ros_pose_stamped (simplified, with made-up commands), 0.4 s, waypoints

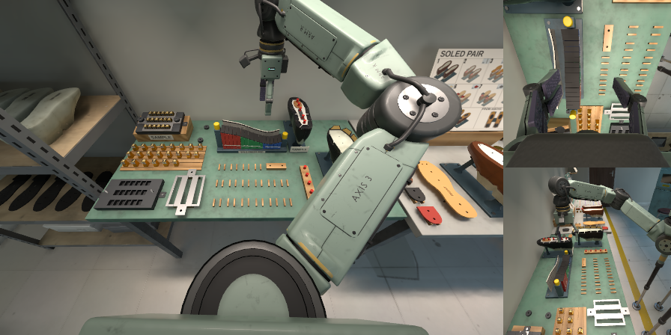R 753 -39 250, 0 0 -100, -100 -3 0, 80. Base. Head 1 50. Camera 233 2 543, 64 1 -77, 2 -100 0
pose: {position: {x: 0.7534, y: -0.0393, z: 0.2499}, orientation: {x: -0.717, y: 0.697, z: 0.001, w: 0.001}}
gripper: {position: 0.0803}
base: {forward: 0.0000, left: 0.0000, turn_left: 0.000}
head: {pan: 0.020, tilt: 0.878}

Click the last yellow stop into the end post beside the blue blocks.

finished: true
